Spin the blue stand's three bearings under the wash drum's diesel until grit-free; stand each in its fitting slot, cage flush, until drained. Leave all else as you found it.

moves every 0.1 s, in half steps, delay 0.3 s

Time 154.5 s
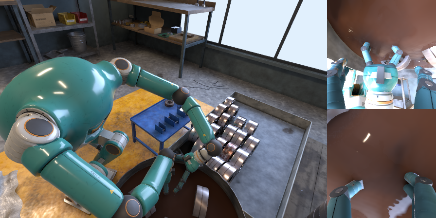C537 R510711368500600500481500598049t500466646i512533646m488532646e481631302 L522675369430571490514500401126t500582641i512419643m488419643e530614439

R496502508500490500500 L515396508
R495502506500490500500 L515396508
R495502506500490500500 L514396506
R496500508500490500500 L514396506e505446503
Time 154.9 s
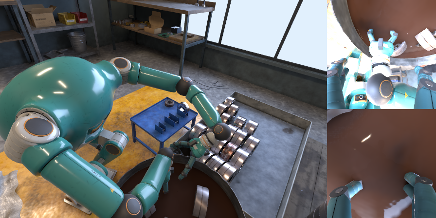C537 R509712369500600500474500596049t500466646i512533646m488532646e482631303 L525652371430571490514500401126t500582641i512419643m488419643e533603443

R494500508500490500500 L513398507e503446501
R489502512498480501500 L513408507e501454496
R487504519498470501500 L510426505e499464496
R484506524500464500500 L505458503
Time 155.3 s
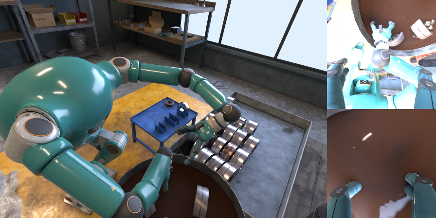C537 R508712371500600500467500595049t500466646i512533646m488532646e482632304 L528632372430571490514500401126t500582641i512419643m488419643e534592444

R483506524500464500500 L503486501
R488502514500476500500
L500500500
R500500500
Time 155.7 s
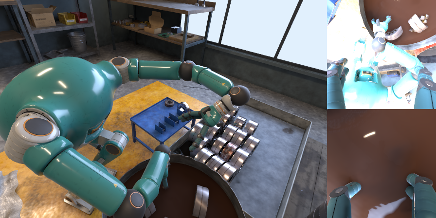C537 R505713376500600500444500583049t500466646i512533646m488532646e484631308 L529619373430571490514500401126t500582641i512419643m488419643e534587443

hold
hold
R500502500t500501500m500499500
R500514500t500504499i500498500m500498500
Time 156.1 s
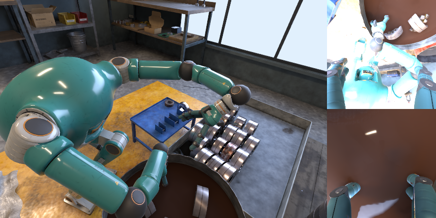C537 R504713376500600500441500581049t500466646i512533646m488532646e484631308 L529619373430571490514500401126t500582641i512419643m488419643e534587443

R501528502t500511498i500492499m500492499
R501536502t500504499i500497500m500497500
R500540500t500498500i500500501m500501500
R500540500i500503501m500503501
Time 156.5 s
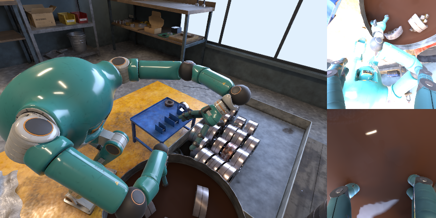C537 R504716376500600500441500581044t500470645i512531646m488530646e483633309 L529619373430571490514500401126t500582641i512419643m488419643e534587443

R500538500t500496501
R500528500t500498501
R499520498t500498501
R500510500
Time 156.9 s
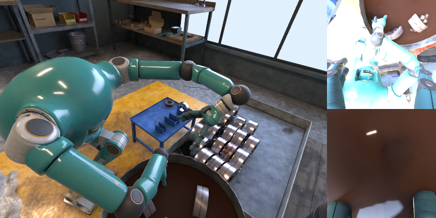C537 R504724376500600500441500581045t500469645i512531647m488531647e481637312 L529619373430571490513500401126t500582641i512419643m488419643e534587443

hold
hold
hold
Rt500506500i500495500m500495500
